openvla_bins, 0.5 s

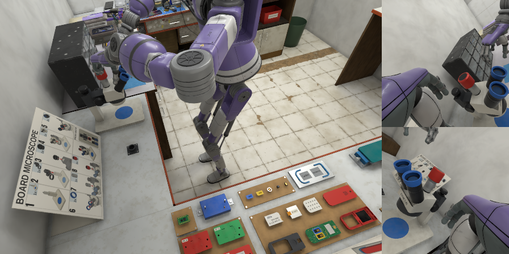R -374 -331 1117, -13 82 57, -61 39 -69, 53, tips 15 13 125, 24 80 126, 6 81 125, -10 40 66. L -319 -193 827, -22 58 79, 83 54 -16, 62, tips 15 -8 125, 23 -85 125, 6 -85 125, -10 -40 66. Base. Camera 1584, -8 -64 -77

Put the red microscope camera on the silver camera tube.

128 128 128 128 128 128 141 128 128 128 128 128 128 128 128 128 128 128 128 159 156 92 146 102 97 165 128 128 128 128 128 128 128 128 128 128 128 128 128 128 128
